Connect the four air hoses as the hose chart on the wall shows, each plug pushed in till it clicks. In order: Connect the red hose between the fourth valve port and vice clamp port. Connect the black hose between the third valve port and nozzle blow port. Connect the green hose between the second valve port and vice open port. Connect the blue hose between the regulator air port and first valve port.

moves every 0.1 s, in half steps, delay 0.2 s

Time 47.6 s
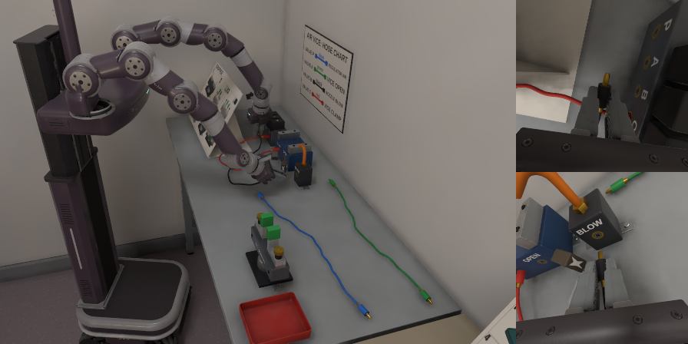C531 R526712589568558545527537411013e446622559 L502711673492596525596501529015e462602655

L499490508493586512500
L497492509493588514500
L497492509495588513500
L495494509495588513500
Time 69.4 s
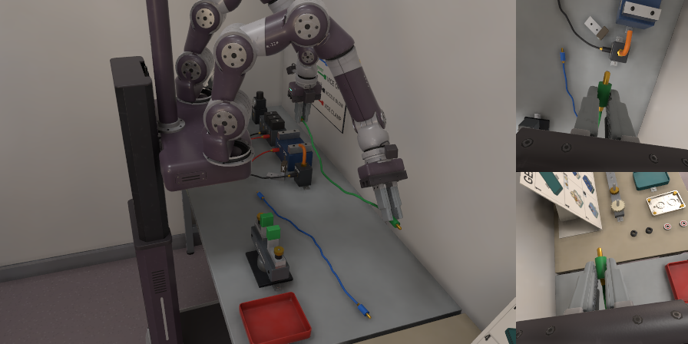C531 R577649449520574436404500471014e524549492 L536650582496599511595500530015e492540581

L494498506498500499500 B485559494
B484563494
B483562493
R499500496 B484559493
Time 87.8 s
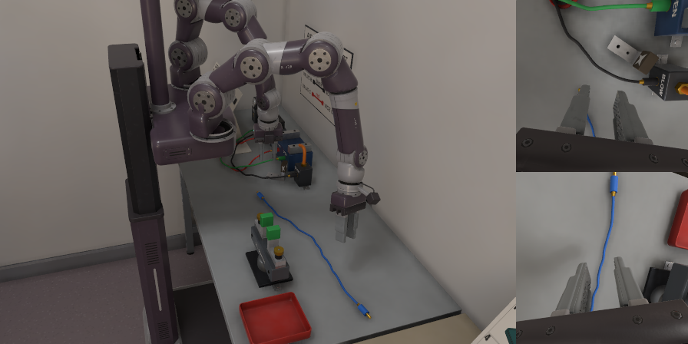C531 R564694475498597475423482439034e540575496 L511693584500600509599498516034e488573589

R523536406515520488500 L492538433499470502500
R520538420512516490500 L493540444499474502500
R516538438508512490500 L492540457499480502500
R511532459505508491500 L495534473500486500500
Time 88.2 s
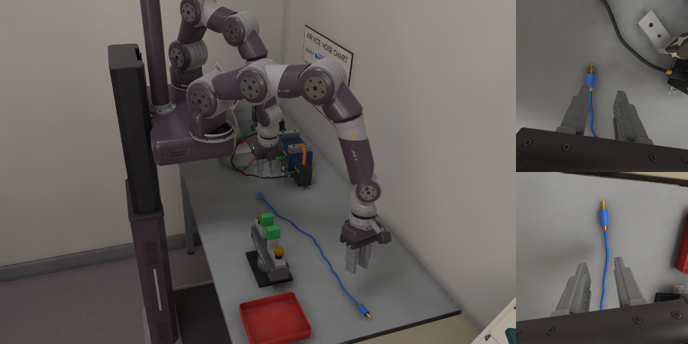C531 R570703454501599489414495450034e538587481 L510702569496599510592499540034e489581579

R505524474 L495526483498490499500
R502510488499502496500 L497514490
R499502497
L500498500
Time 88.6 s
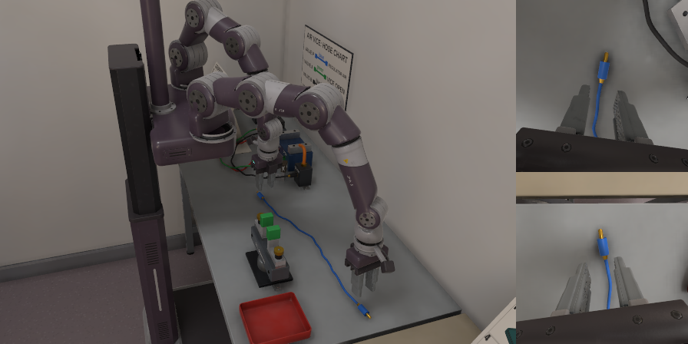C531 R571708447504600491412499453034e536595476 L509708564495599510588500547034e490587576

L499498502500500500500
hold
hold
hold
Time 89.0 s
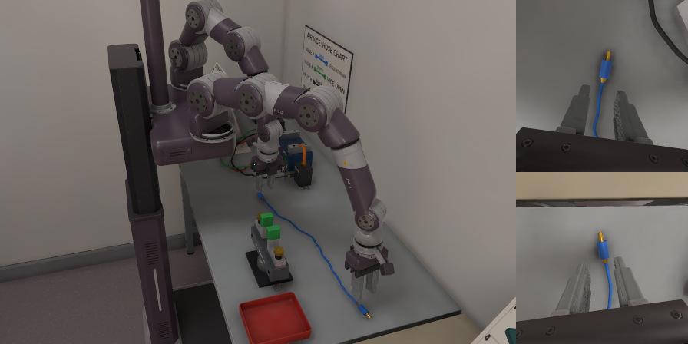C531 R571709447505599491412500453034e536595476 L509708564495599510588500547034e490587576

hold
R497496503 L497498503
L496498505
R497496503
hold
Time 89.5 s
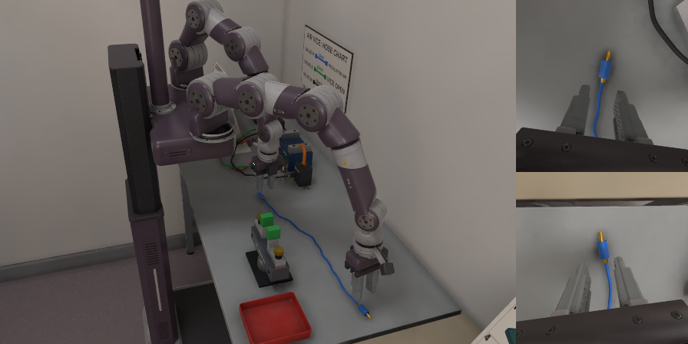C531 R571708447505599491412500453034e536594476 L509708564495599510588500547034e490587576

hold
hold
R498510499 L496512505
R497524497 L494528511
R498538495 L490542516
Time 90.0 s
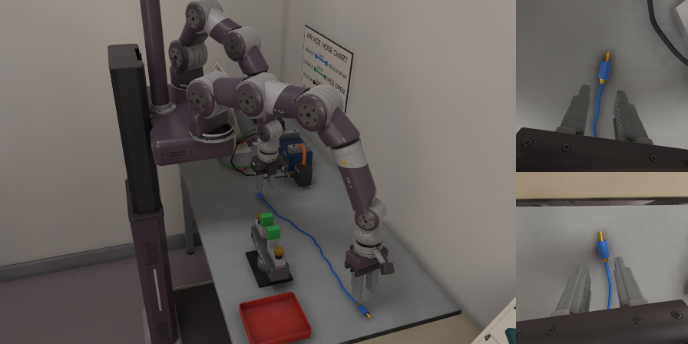C531 R571710447505599491412500453034e536595476 L509710565495599510588500547034e490588576

R498544493500502500500 L489546517498502499500
R498542495 L493544514
R497532497 L495534509
R498518499 L496520505
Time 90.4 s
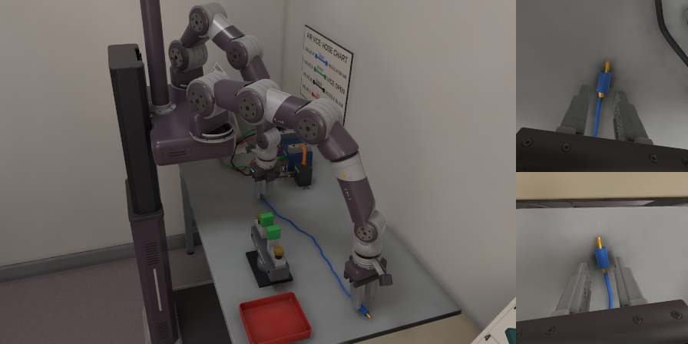C531 R572719446504600491411500454034e537604475 L508719568495599509589500546034e492595576

R498508499 L497510503
hold
L497500501
hold
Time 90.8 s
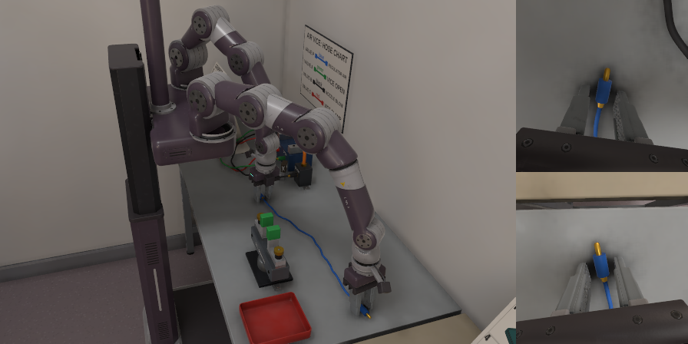C531 R572721445505599491411500454034e536608475 L508722568495599509589500546034e493598576

R499498502500500500467 L497498501500500500467
hold
hold
hold
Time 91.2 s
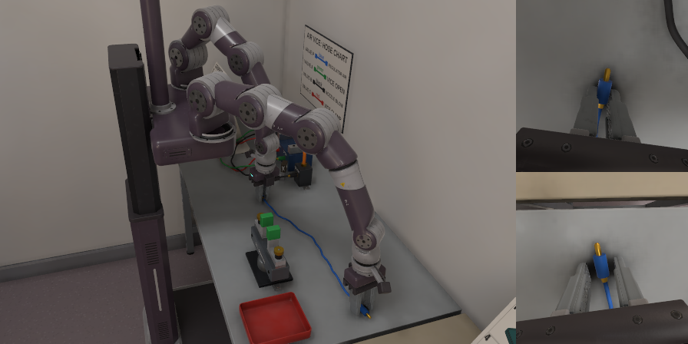C531 R572721445504599491411500454034e536608475 L508722568495599509589500546015e493598576

hold
hold
hold
hold
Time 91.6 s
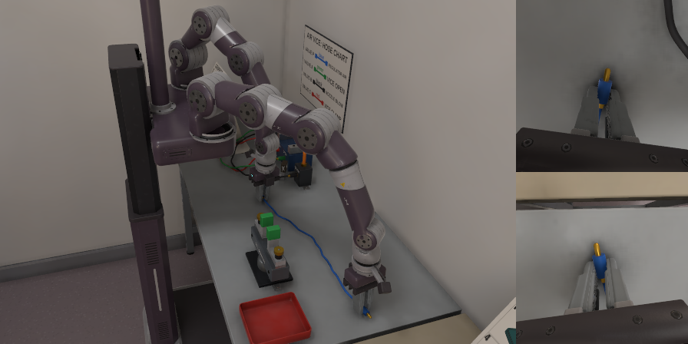C531 R572721445504599491411500454014e536608475 L508722568495599509589500546015e493598576

R497484501 L497486501
R497462503 L498464499
R496436505 L499438497501500498500
R494412506 L499416497
R494396504 L499398497499500497500
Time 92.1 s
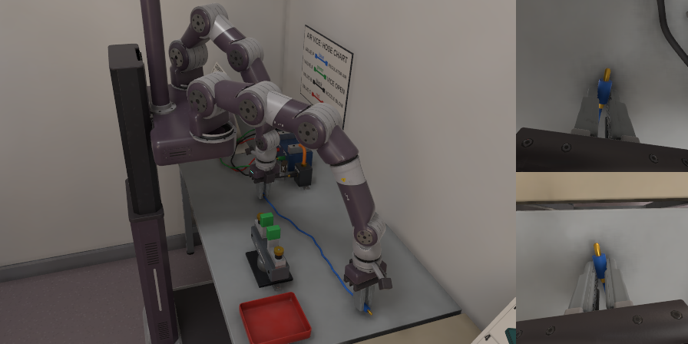C531 R572713446505599491411500454014e536601475 L508713567496600509589499546015e491592577

R497388503 L499388497
R497384503 L500386500497500497500
R497384501 L500386500497500497500e453416536
R497384501 L497386501497500497500
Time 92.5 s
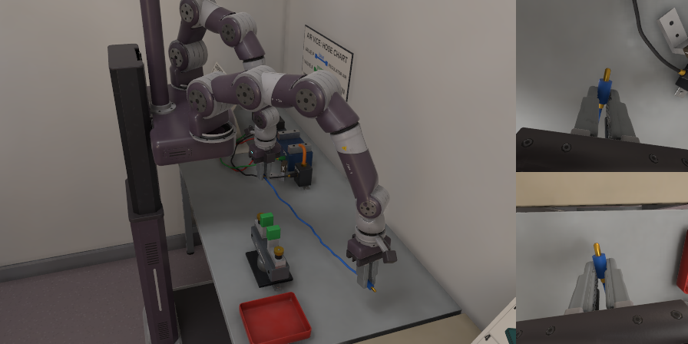C531 R571690446505599491411500454014e533581478 L508690567499600506589498546015e485573581

R497382501 L497384501497500497500
R497382501 L497384501497500497500
R498384499 L499384502497500497500
R498392499 L499394502499500497500
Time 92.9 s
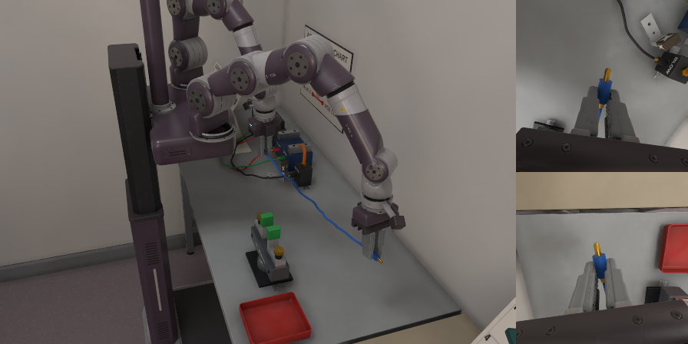C531 R571666446505599491411500454014e528564482 L508666567503600503589496546015e474556590

R498408499e484472509 L497408501499500497500e475438516
R497428501e481470512 L498430499e488444509
R497448501e492482505 L500450500500500500500e492462505
R497466501 L500468500e494480504
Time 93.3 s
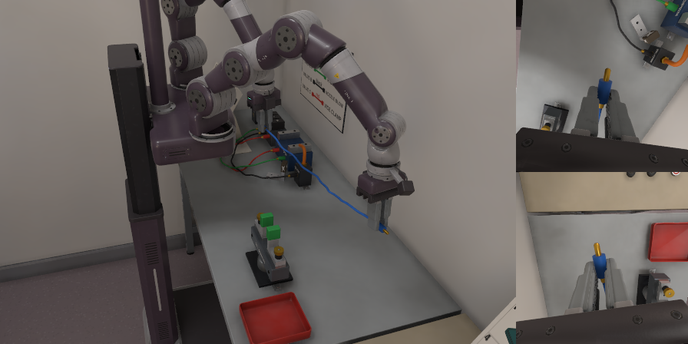C531 R571649446505599491411500454014e522555486 L508649566505600502589495546015e466543595

Le497492503
R497494501
hold
L499498502
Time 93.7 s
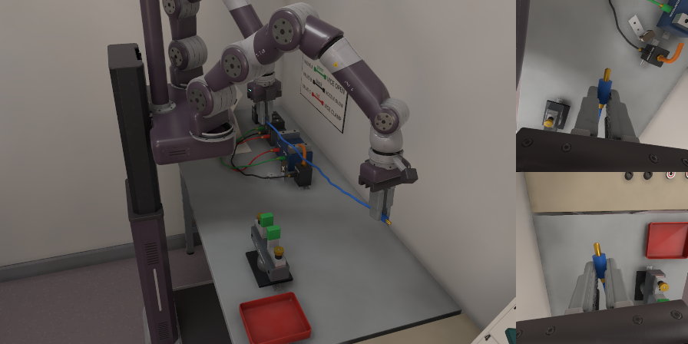C531 R571646446505600491411500454014e521553487 L509646566504600502589495546015e466541595

hold
hold
B500506500
B500518500
B500531500
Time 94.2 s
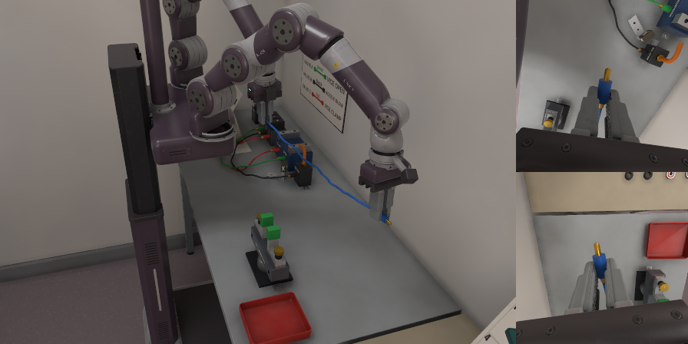C531 R571647447505600492411500454014e521553487 L509646567504600503589495546015e466541596

B501543500
B501553500
L495498507498500499500 B500560500
B500564500
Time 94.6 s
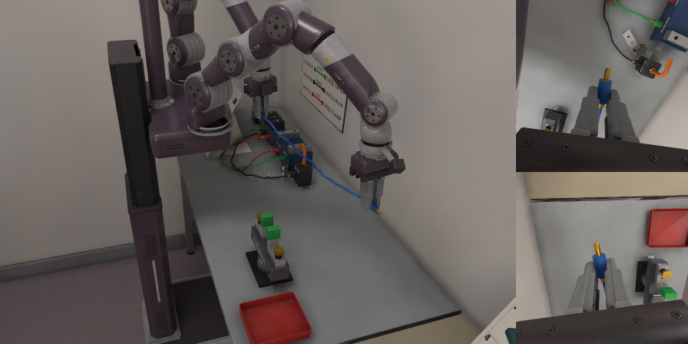C531 R566646463505600491411500454014e516552504 L504646583504600502589495546015e460541613

B501567500
B501566500
B500562500
B500556500
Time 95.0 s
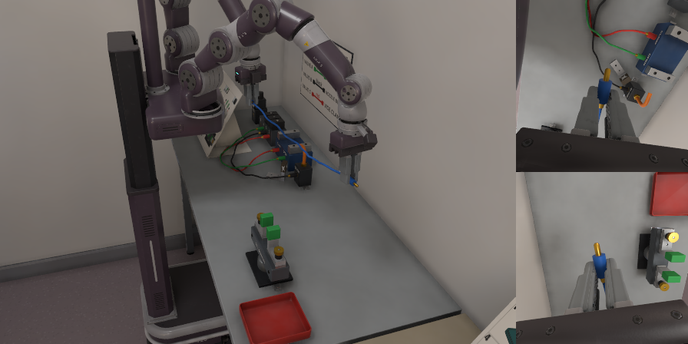C531 R557646492505599491411500454014e508553529 L495646612504600502589495546015e452541638

B500548500
B501537500
B500524500
hold
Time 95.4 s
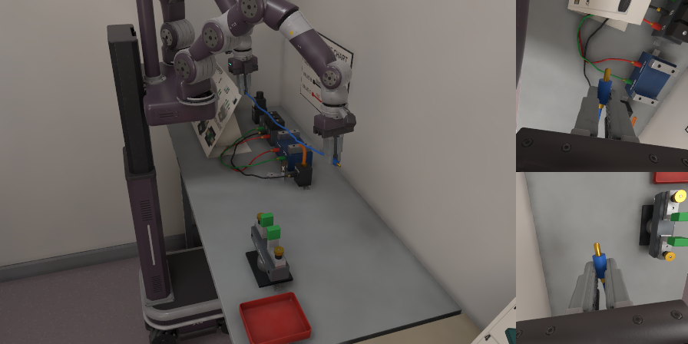C531 R552646509505599491411500454014e502553548 L489646629505600501589495546015e446541657

hold
hold
hold
hold
